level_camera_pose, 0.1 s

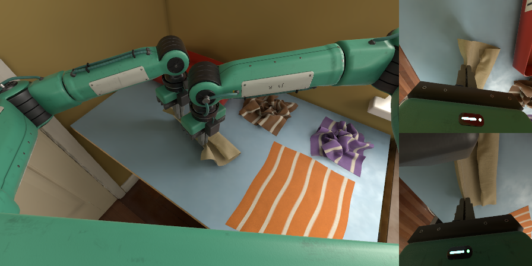R 10 476 318, -1 100 0, 79 1 61, 2. L -66 477 420, -1 100 -1, 79 1 61, 2. Base. Head 4 54. Camera 573, 0 81 58, 100 0 0
R503619329499600500579501561002 L483619355499600499579501561002 B500500500 E500500

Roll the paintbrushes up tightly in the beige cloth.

R507616333498600499579503561003 L487616358497600498579503561003
